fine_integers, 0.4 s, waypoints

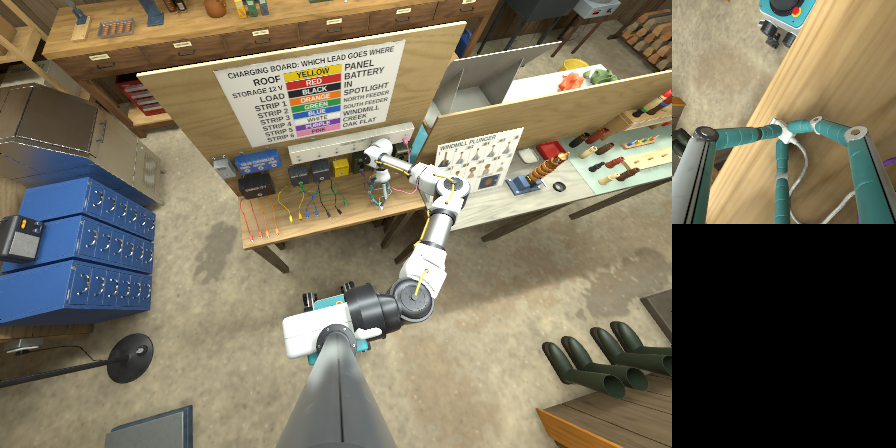R 498 -369 16, -46 -1 -89, 89 2 -46, 11, tips 0 -9 196, 12 5 198, -12 4 198. Base. Camera 39 -23 1050, 36 -9 -93, -24 -97 0
49799,-36934,1646,-19279,-19831,4891,1075,0,-923,19631,1246,462,19826,-1209,419,19845,0,0,0

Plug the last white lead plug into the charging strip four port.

47326,-36945,1446,-15962,-22431,6332,0,0,-433,19576,-362,-34,19219,408,-94,19239,-5,58,1
